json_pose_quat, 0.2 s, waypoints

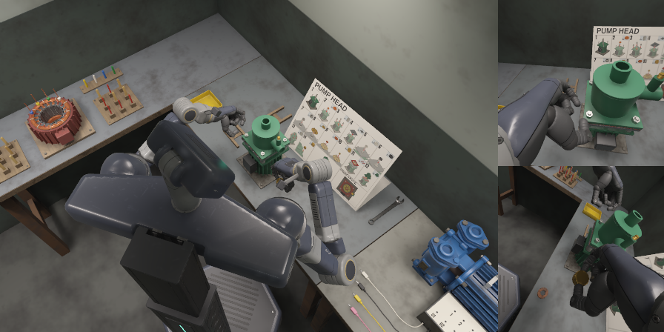R 356 -140 190, -11 8 -99, 64 77 -1, 11, tips 18 28 107, 18 64 108, 6 44 63, -10 42 56, -22 41 51. L 509 59 212, -10 -56 -82, -98 19 -1, 13, tips 17 -27 107, 17 -67 108, 7 -43 74, -10 -40 66, -21 -39 59. Base. Camera -329 -306 1466, 48 19 -86, 33 -94 -3
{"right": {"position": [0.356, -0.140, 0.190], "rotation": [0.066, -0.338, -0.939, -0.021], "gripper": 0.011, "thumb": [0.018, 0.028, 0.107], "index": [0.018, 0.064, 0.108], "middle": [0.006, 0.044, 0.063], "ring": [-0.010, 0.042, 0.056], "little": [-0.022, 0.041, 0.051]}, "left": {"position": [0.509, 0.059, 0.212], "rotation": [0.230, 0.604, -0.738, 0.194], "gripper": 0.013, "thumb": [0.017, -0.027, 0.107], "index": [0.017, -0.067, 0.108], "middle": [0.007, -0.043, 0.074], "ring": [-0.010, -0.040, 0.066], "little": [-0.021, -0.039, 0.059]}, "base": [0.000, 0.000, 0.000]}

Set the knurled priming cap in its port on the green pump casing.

{"right": {"position": [0.385, -0.134, 0.223], "rotation": [0.065, -0.414, -0.907, -0.026], "gripper": 0.000, "thumb": [0.018, 0.036, 0.103], "index": [0.020, 0.054, 0.103], "middle": [0.007, 0.044, 0.063]}, "left": {"thumb": [0.017, -0.026, 0.106], "middle": [0.007, -0.044, 0.075], "ring": [-0.010, -0.041, 0.067]}}
